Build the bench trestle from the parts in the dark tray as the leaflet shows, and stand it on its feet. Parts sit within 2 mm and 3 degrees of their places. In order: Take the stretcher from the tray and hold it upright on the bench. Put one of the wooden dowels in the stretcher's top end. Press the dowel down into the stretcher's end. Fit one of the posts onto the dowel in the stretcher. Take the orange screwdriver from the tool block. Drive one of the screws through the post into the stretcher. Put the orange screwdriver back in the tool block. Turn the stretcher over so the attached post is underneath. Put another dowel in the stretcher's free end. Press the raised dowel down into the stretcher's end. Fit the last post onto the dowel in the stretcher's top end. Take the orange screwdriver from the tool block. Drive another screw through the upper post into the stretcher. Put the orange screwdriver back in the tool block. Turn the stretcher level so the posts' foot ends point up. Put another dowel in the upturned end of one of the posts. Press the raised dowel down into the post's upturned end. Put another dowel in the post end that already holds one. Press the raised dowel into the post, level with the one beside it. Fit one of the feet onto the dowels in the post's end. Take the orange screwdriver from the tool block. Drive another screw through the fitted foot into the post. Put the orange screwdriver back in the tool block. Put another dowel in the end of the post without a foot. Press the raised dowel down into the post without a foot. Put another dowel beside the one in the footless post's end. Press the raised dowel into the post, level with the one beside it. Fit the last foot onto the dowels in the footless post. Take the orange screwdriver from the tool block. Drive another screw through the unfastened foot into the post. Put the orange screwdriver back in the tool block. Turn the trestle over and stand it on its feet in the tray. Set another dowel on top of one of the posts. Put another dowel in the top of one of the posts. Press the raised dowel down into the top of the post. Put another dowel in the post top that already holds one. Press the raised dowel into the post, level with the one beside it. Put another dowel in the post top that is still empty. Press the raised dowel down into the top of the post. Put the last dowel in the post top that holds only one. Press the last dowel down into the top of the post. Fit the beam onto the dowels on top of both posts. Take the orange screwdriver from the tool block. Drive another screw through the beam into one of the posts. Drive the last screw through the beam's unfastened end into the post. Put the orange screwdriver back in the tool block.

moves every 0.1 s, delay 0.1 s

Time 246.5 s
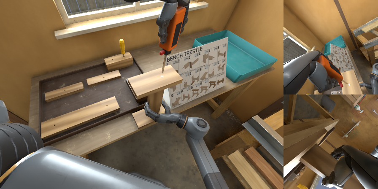C553 R514634340456499590410501456063t516508624i527587625m506588624r484588621e567619224 L518546344502600500429502429035t517481623i526430625m506430625r486437621e410509311

Ri501473497m498483497r495493500 L470493538500490500500
Ri501473497m498483497r495493500 L465493545501488500500e488503491
Ri501473497m498483497r495493500 L463495547501487500500t507457484e490502492
Ri501473497m498483497r495493500 L465498546500487499500
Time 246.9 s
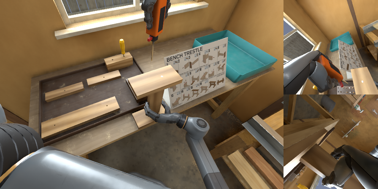C553 R514634340456499590410501456063t516508624i527587625m506588624r484588621e567619224 L506542359502600501440502420035t518481623i526430625m506430625r486437621e406510308

Ri501473497m498483497r495493500 L465504546500487499500
Ri501473497m498483497r495493500 L465510545501487500500
Ri501473497m498483497r495493500 L465515545501487500500
Ri501473497m498483497r495493500 L466519544501487500500
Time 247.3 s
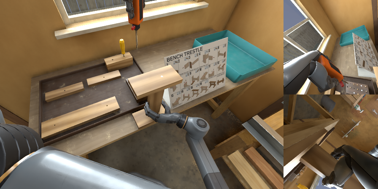C553 R514634340456499590410501456063t516508624i527587625m506588624r484588621e567619224 L491544379503600502456503410035t520481623i526429625m506430625r486437621e403513308

Ri501473497m498483497r495493500 L467525542500487500500
Ri501473497m498483497r495493500 L469528540500487500500t506457483e501508505
Ri501473497m498483497r495493500 L470532539501487500500e503508507
Ri501473497m498483497r495493500 L472533538501487500500e504510508
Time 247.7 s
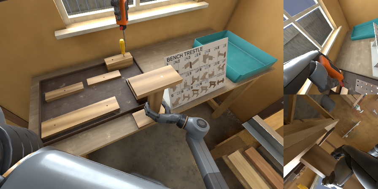C553 R515634340456499590410501456063t516508624i527587625m506588624r484588621e567619224 L476555397502600502474502403035t520481623i526429625m506430625r486437621e403517310

Ri501473497m498483497r495493500 L473536536501487500500e506512511
Ri501473497m498483497r495493500 L474538535501487500500e507514512
Ri501473497m498483497r495493500 L476541534501487499500e509514513
Ri501473497m498483497r495493500 L476543533501487499500e511516514
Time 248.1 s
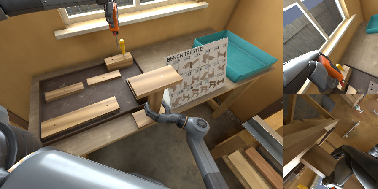C553 R515634340456499590410501456063t516508624i527587625m506588624r484588621e567619224 L464570413502600503494503400035t520481623i526429625m506430625r486437621e406522314

Ri501473497m498483497r495493500 L477542532501488500500e513517514
Ri501473497m498483497r495493500 L478543531501488500500t506457483e516520516
Rt506548487i501473497m498483497r495493500 L478543531501487500500e520523518
Ri501473497m498483497r495493500 L480541529501488500500e521524516
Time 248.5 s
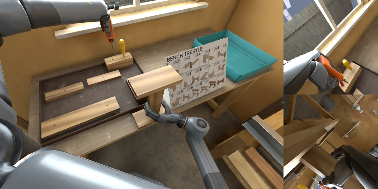C553 R515634340456499590410501456063t516508624i527587625m506588624r484588621e567619224 L454586425501600503510503401035t521481623i526429625m506430625r486437621e412529321

Ri501473497m498483497r495493500 L485531522501491499500e518518512
Ri501473497m498483497r495493500 L491520514501494499500
Ri501473497m498483497r495493500 L496509507501497500500
Ri501473497m498483497r495493500 L500503503
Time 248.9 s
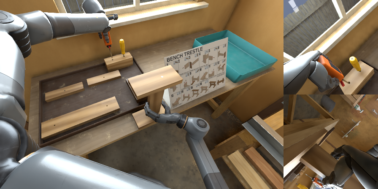C553 R514634340456499590410501456063t516508624i527587625m506588624r484588621e567619223 L445603435502600504526503403035t522482623i526429625m506431625r486437621e419538326

Ri501473497m498483497r495493500
Ri501473497m498483497r495493500
Ri501473497m498483497r495493500 L501499500
Ri501473497m498483497r495493500
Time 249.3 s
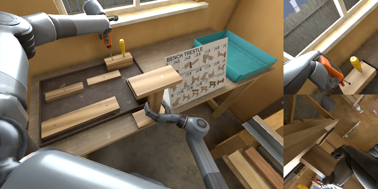C553 R515634340456499590410501456063t516508624i527587625m506588624r484588621e567619224 L445604437501600504527504404035t522482623i526429625m506431625r486437621e420539327

Ri501473497m498483497r495493500
Ri501473497m498483497r495493500
Ri501473497m498483497r495493500 L501499500500499500500
Ri501473497m498483497r495493500 L503499501499496501500
Ri501473497m498483497r495493500 L505500501498493502500
Ri501473497m498483497r495493500 L504501501499495502500
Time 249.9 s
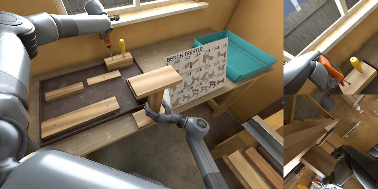C553 R515634340456499590410501456063t517508624i527587625m506588624r484588621e567619224 L446605437500600503531503405035t522482623i526429625m506431625r486437621e422539328

Ri501473497m498483497r495493500 L502502500
Ri501473497m498483497r495493500 L499505500
Ri501473497m498483497r495493500 L500508500
Ri501473497m498483497r495493500 L500512500
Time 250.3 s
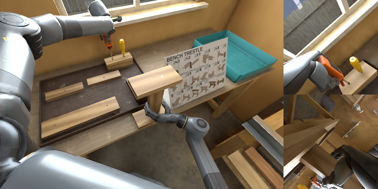C553 R515634340456499590410501456063t517508624i527587625m506588624r484588621e567619224 L446607437499600503534503406035t522482623i526429625m506431625r486437621e424540329

Ri501473497m498483497r495493500 L501515500
Ri501473497m498483497r495493500 L500518500
Ri501473497m498483497r495493500 L500520501
Ri501473497m498483497r495493500 L500520501
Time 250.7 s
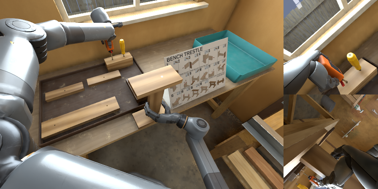C553 R514634340456499590410501456063t517508624i527587625m506588624r484588621e567619224 L446614437499600503534503406035t522482623i526429625m506431625r486437621e425543329

Ri501473497m498483497r495493500 L501518500
Ri501473497m498483497r495493500 L500514500
Ri501473497m498483497r495493500 L500510500
Ri501473497m498483497r495493500 L500506500
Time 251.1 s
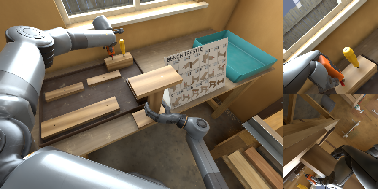C553 R515634340456499590410501456063t517508624i527587625m506588624r484588621e567619224 L446621437499600503534503406035t522482623i526429625m506431625r486437621e427548330

Ri501473497m498483497r495493500
Ri501473497m498483497r495493500
Ri501473497m498483497r495493500
Ri501473497m498483497r495493500
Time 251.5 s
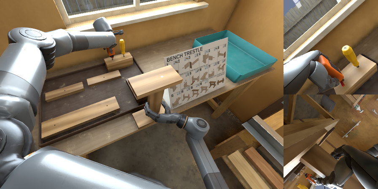C553 R515634340456499590410501456063t517508624i527587625m506588624r484588621e567619224 L446623437499600503534503406035t522482623i526429625m506431625r486437621e427549330

Ri501473497m498483497r495493500
Ri501473497m498483497r495493500
Ri501473497m498483497r495493500
Ri501473497m498483497r495493500
